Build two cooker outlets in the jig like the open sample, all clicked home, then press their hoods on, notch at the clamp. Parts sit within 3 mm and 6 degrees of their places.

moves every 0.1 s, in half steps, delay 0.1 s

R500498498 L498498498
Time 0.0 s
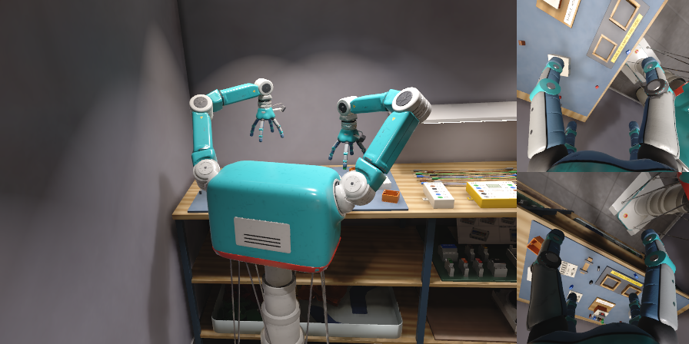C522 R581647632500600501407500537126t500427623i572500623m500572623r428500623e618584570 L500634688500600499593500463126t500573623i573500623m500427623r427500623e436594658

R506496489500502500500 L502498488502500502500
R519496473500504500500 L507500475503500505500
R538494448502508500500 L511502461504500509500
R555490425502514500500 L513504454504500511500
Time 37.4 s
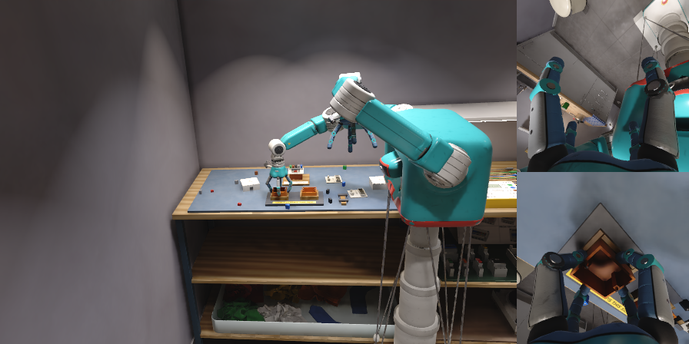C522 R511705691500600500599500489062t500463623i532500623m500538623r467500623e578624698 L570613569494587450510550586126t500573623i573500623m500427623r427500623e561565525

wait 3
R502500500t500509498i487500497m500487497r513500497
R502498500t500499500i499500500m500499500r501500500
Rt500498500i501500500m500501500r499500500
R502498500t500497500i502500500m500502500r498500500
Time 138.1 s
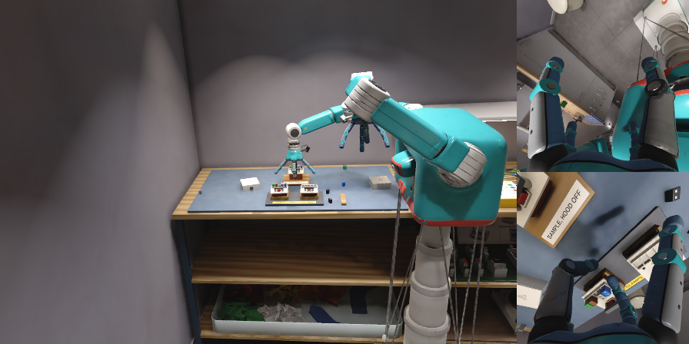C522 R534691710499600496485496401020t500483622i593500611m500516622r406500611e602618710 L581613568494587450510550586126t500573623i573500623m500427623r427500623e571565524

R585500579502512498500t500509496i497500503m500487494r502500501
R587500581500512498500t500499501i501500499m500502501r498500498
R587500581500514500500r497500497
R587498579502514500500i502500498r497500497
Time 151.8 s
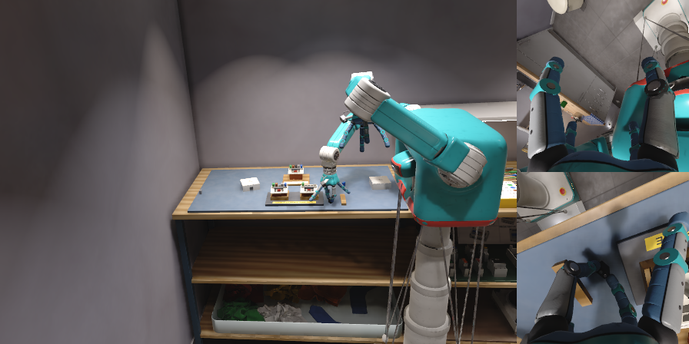C522 R568710673500600500470500595016t500486624i596500609m500515623r406500610e615623717 L580613568494587450510550586126t500573623i573500623m500427623r427500623e571565523

Rt500515491i499500501m500479487r499500499
R502496500t500527478i496500503m500463466r501500501
R500480500t500535465i494500505m500456446r504500503
R498456502502502500500t500534467i494500505m500457449r506500504
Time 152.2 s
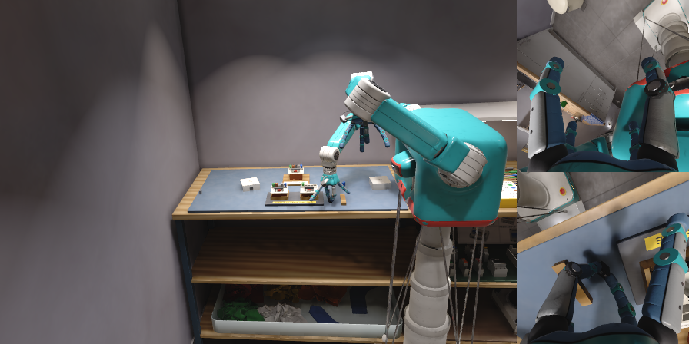C522 R568710673501600500470500596011t500488622i594500611m500513622r407500612e615623717 L580613568494587450510550586126t500573623i573500623m500427623r427500623e571565524

R491426504502508500500t500534468i495500504r506500504
R480408509500514500500t500533469i495500504r506500504
R456412520500518500500i494500504r506500504
R429430534500520500500
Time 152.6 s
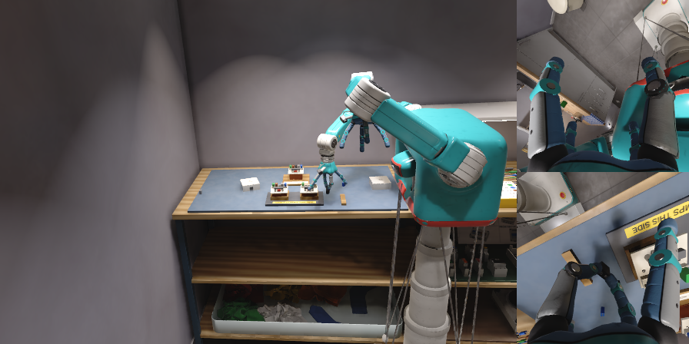C522 R565694675500600500477500597011t500489622i588500615m500513622r414500616e616616718 L581613568494587450510550586126t500573623i573500623m500427623r427500623e571565524

R409460540500522500500r506500503e463492481
R398486544500524500500i497500502r505500503e450506472
R396502546500524500500i496500502r504500502
R398506546500524500500r504500502
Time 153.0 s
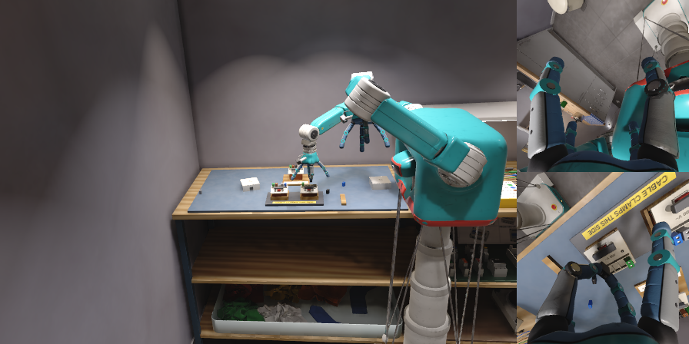C522 R545687684501600500494500600011t500489622i584500618m500513622r420500620e609614715 L580613568494587450510550586126t500573623i573500623m500427623r427500623e571565524

R406506544502520502500
R418504538502514502500i497500501
R440504528502510502500
R462502519i496500502r502500501
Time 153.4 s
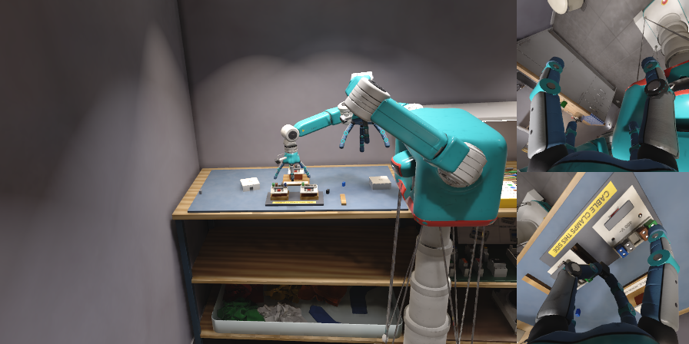C522 R525689693501600500508500600011t500489622i579500620m500513622r423500621e596619706 L580613568494587450510550586126t500573623i573500623m500427623r427500623e571565524

R482498511
hold
hold
hold
hold
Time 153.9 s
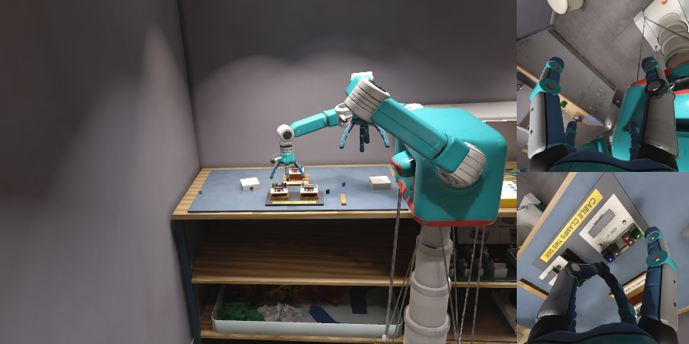C522 R522689695500600500509500600011t500489622i576500622m500513622r425500622e592621702 L580613568494587450510550586126t500573623i573500623m500427623r427500623e571565524

hold
R502498500
hold
R502498500
R502498500
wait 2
B509500500
B522500500
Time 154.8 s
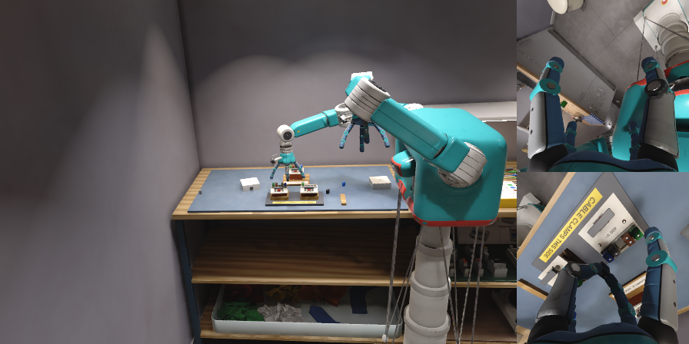C522 R522689695500600500509500600011t500489622i576500622m500513622r425500622e593621702 L580613568494587450510550586126t500573623i573500623m500427623r427500623e571565524

B528500500
B523500500
Rt500533470m500457448 B512500500
hold
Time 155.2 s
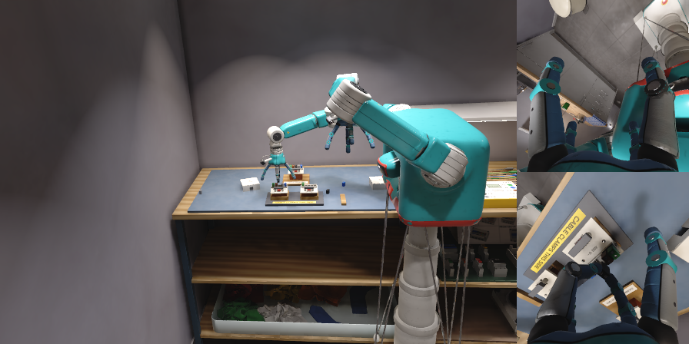C522 R510690697500600500509500600011t500489622i576500622m500513622r425500622e583621703 L568614570495587450510550586126t500573623i573500623m500427623r427500623e561565525

hold
hold
hold
hold
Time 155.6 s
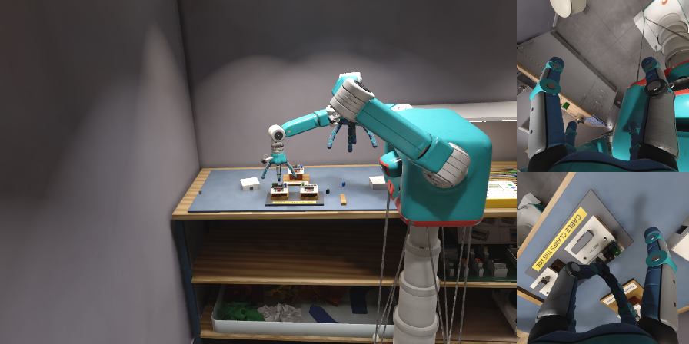C522 R511689697500600500509500600010t500489622i576500622m500513622r425500622e582621703 L570613569494587450510550586126t500573623i573500623m500427623r427500623e560565525

R506494499500502500500
R506494499
R500498500500500500500
hold
